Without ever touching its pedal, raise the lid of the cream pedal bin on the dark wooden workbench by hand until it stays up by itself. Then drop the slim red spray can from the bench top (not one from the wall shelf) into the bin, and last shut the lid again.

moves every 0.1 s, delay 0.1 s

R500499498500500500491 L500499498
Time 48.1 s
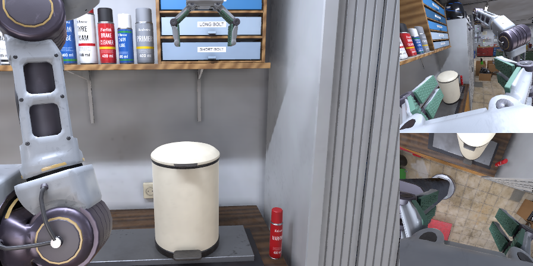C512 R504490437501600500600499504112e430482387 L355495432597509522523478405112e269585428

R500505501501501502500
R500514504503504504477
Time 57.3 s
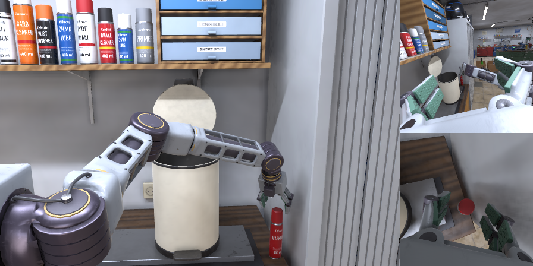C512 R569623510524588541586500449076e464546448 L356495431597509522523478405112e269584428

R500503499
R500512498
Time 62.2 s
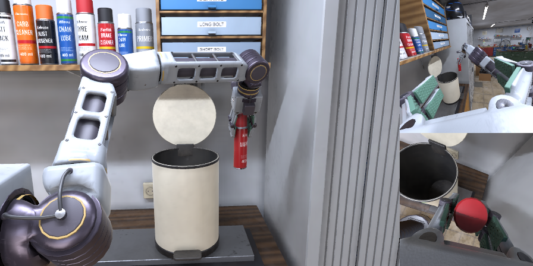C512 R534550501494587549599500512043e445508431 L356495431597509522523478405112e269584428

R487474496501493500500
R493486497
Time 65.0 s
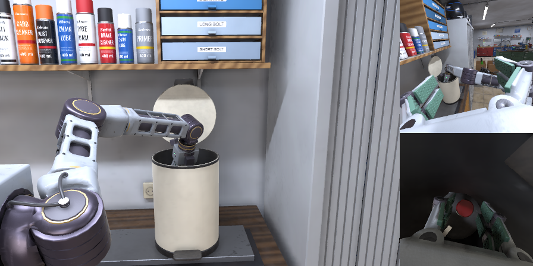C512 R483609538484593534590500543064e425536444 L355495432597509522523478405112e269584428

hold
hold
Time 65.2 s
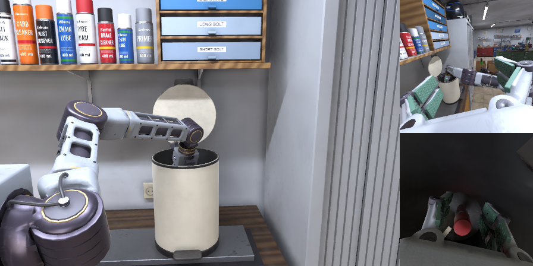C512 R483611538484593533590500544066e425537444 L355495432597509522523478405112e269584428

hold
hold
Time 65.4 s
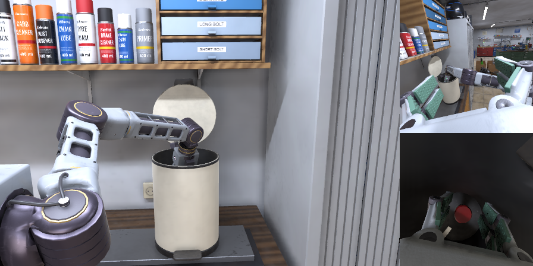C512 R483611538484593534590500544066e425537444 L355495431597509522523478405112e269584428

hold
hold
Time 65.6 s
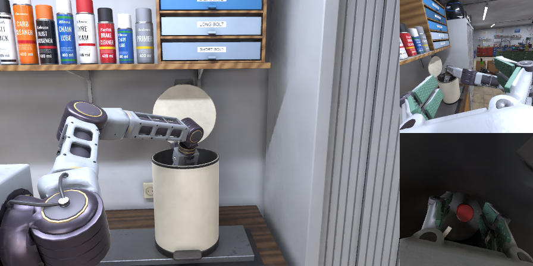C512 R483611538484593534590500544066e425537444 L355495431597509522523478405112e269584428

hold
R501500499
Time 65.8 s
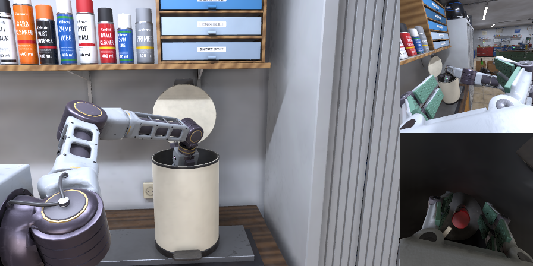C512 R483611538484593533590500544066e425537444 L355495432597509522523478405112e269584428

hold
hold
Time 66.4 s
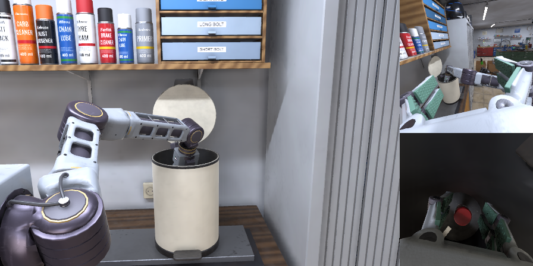C512 R483611539484593533590500544066e426538445 L355495432597509522523478405112e269584428

R502482494502498500504
R504467491503497501500
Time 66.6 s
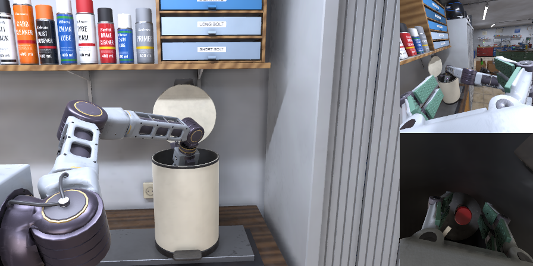C512 R483609538483593534590500545066e426537444 L355495432597509522523478405112e269584428

R506457488504496502507e506478493
R508449487505495503500
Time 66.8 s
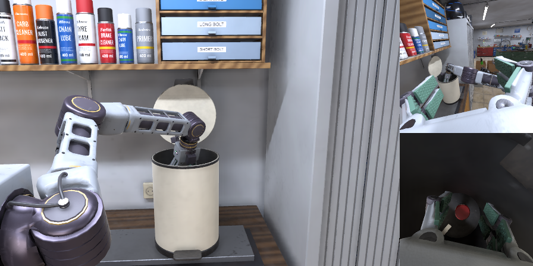C512 R484605537482592535589499546070e425534443 L355495432597509522523478405112e269584428

R509447487506494503505
R512449488508493503500
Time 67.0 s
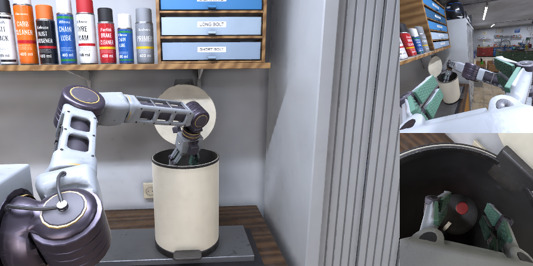C512 R485594534479590538587499549074e426528441 L355495431597509522523478405112e269584428

R515452491511491504505
R518461495513489504500
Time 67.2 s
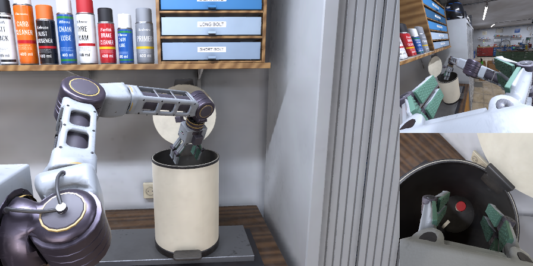C512 R488581532475587543584497554081e427523438 L355495431597509522523478405112e269584428

R520470498514488504505
R519478500514488505500
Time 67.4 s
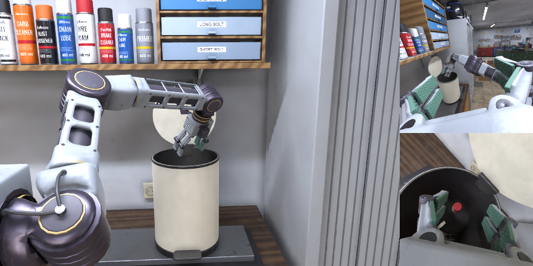C512 R491575531470583548581495559083e432518437 L355495431597509522523478405112e269584428

R520480502514489505505
R519481504515490504500
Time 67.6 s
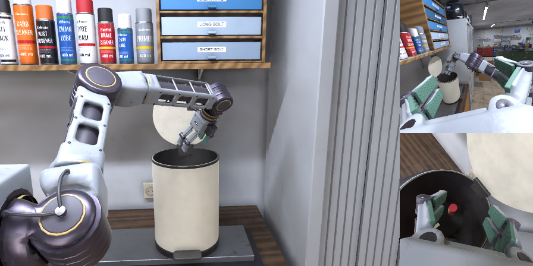C512 R496570531461575554574490567090e438516436 L355495432597509522523478405112e269585428

R518481507516490503505
R518481509516490503500
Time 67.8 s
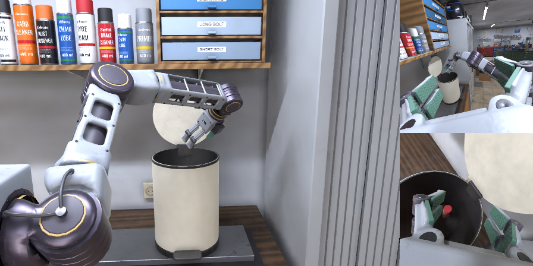C512 R500566532455568558569485571095e445514436 L356495432597509522523478405112e269585428

R518481511516491503505
R519481513516492503500
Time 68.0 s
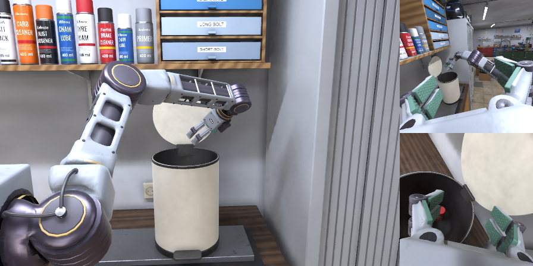C512 R503563534451562561565479573098e452514436 L355495432597509522523478405112e269584428

R518481515517492503504
R518481516517493503500
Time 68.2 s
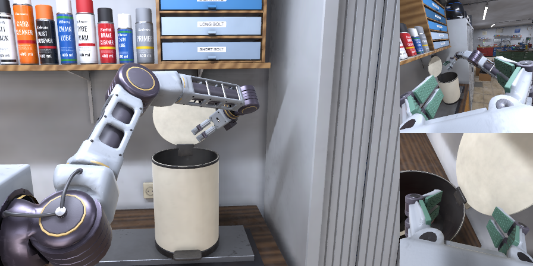C512 R508559538445552565560471575104e460516436 L355495431597509522523478405112e269584428

R517482516516493503500
R513485512513494502500
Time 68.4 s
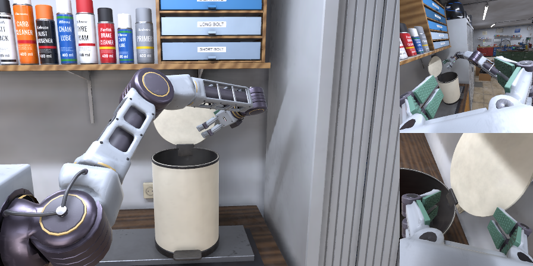C512 R512555542440543567556463574106e468518436 L356495432597509522523478405112e269584428

R509488508510496502500
R504492504
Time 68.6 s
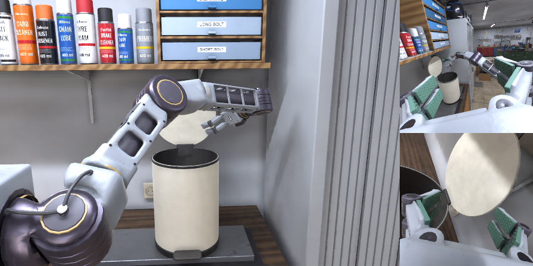C512 R515553544436537568553458573106e476522436 L356495432597509522523478405112e269584428

R501495500502500500503
hold
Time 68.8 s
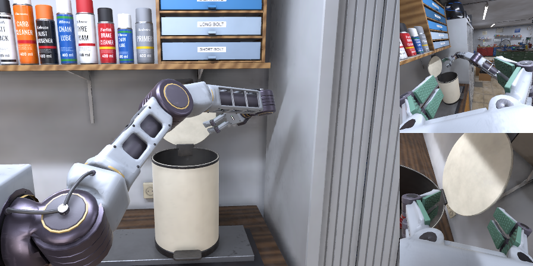C512 R516552545435535568553456573106e479525436 L356495432597509522523478405112e269584428

hold
hold
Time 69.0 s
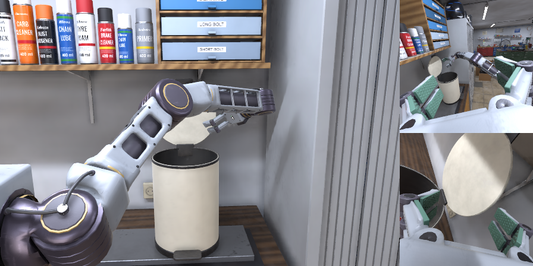C512 R516552545436535568553455572109e479525436 L356495431597509522523478405112e269584428

hold
hold
hold
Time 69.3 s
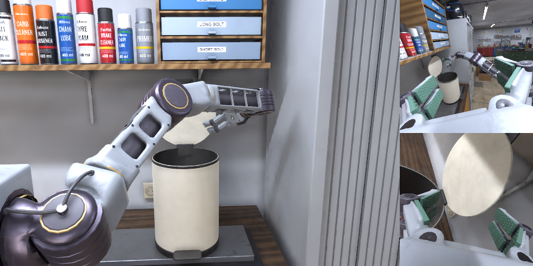C512 R516552545436535568553455572109e479525436 L356495432597509522523478405112e269584428

R498498498
R497498497
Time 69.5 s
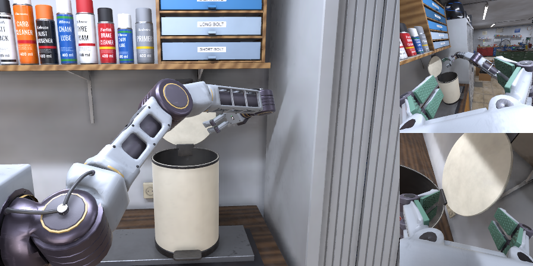C512 R516552545436535568553456572109e479525436 L356495432597509522523478405112e269584428

hold
R497498498
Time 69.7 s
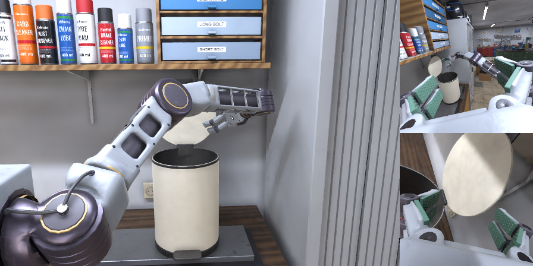C512 R516552545436535568553456572109e479524436 L356495432597509522523478405112e269584428

hold
hold
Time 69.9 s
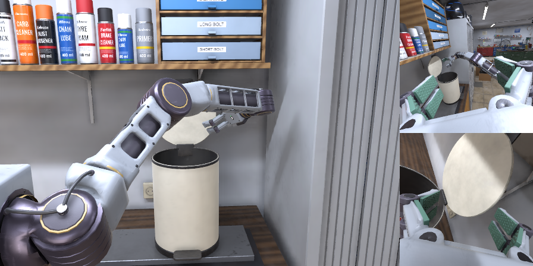C512 R515552545436535568553455572109e478524436 L356495431597509522523478405112e269584428

R496497509500501502500
R493497519499502503500
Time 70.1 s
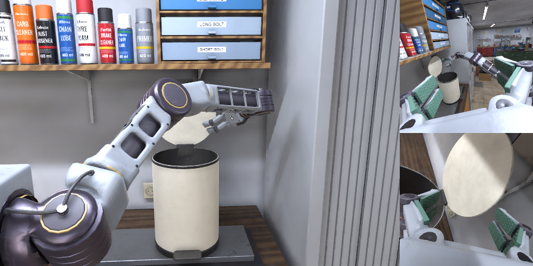C512 R515552545436535568553456572109e478524436 L356495432597509522523478405112e269584428

R490497525498502503500
R490497525497502503500
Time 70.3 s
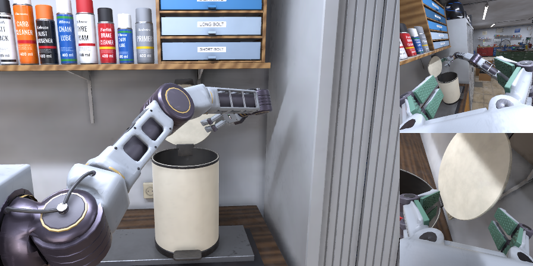C512 R514552551436534569555458572109e480527437 L356495431597509522523478405112e269584428

R487497524498501503495e515537507
R481497517500501501500e501523509
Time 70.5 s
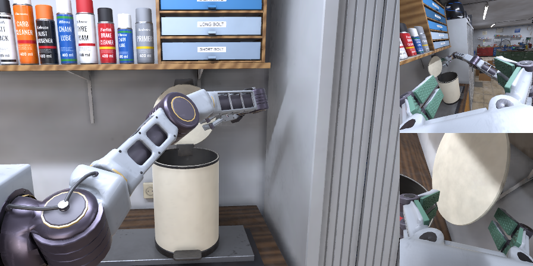C512 R511552557436534568556461573109e483533438 L356495432597509522523478405112e269584428

R475496510503499498479e487506507
R483491498507497494500
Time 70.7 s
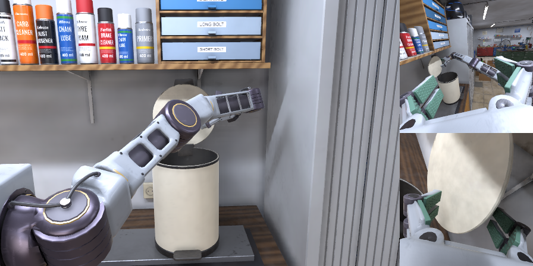C512 R508552561435534568556461573102e483537440 L356495432597509522523478405112e269584428

R497487485511495490477
R507486474513495488500
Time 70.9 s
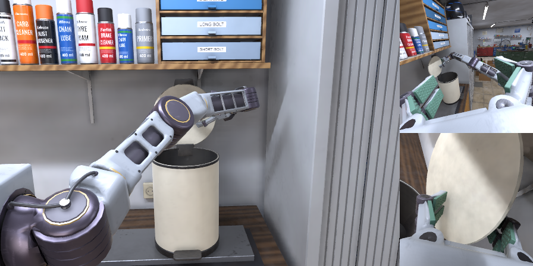C512 R505551561435534568554456572088e479535441 L356495432597509522523478405112e269584428

R508487469513494487483
R504487465513494488500
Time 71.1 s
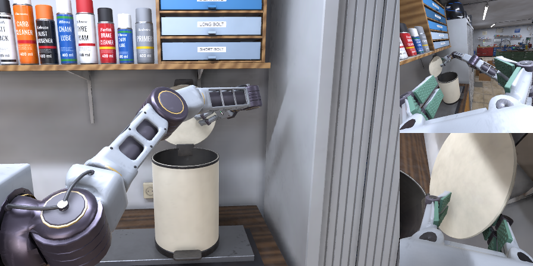C512 R507548556436533569547445569073e476530440 L355495432597509522523478405112e269584428

R500488462513495489490
R497492460512496489500
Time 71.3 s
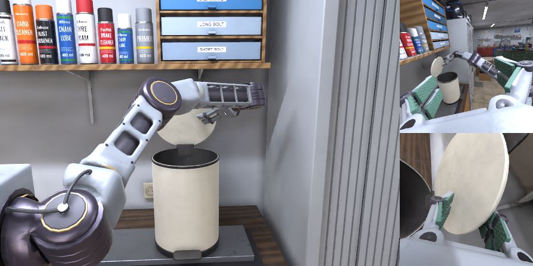C512 R509545548436531570537433564061e472524438 L356495431597509522523478405112e269584428

R495497459512496489500
R494501458512496489495
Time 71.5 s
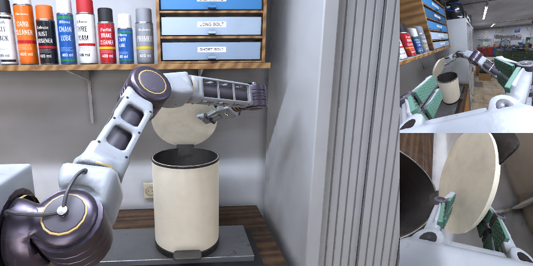C512 R508544539437530571530425558056e466517436 L356495431597509522523478405112e269584428

R494506456512497489500
R492509455511497489497
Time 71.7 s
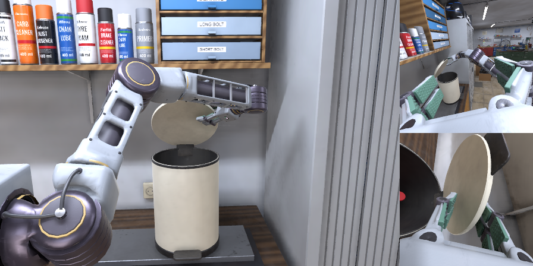C512 R507544531438528573523417551051e461513434 L355495431597509522523478405112e269584428

R489515455511498490500
R485519456511499490500
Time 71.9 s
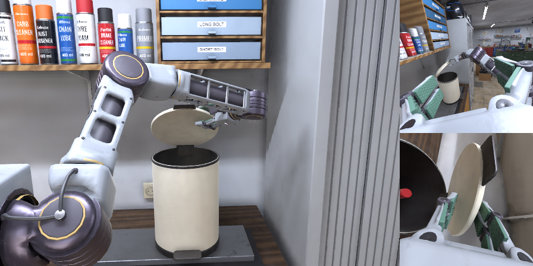C512 R506547521439527575516412544048e455509432 L356495431597509522523478405112e269584428

R482522457510500490497
R480522458509500491500e479489489
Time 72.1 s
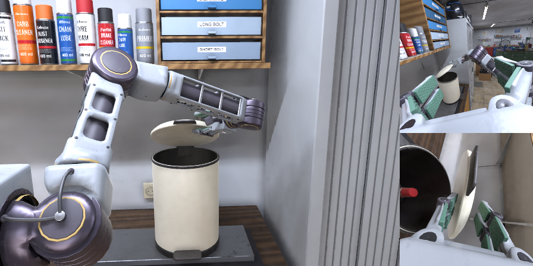C512 R503551513441524577510407537046e449507430 L356495431597509522523478405112e269584428

R478521460507499492500e487483483
R477520462506499493500e493480479
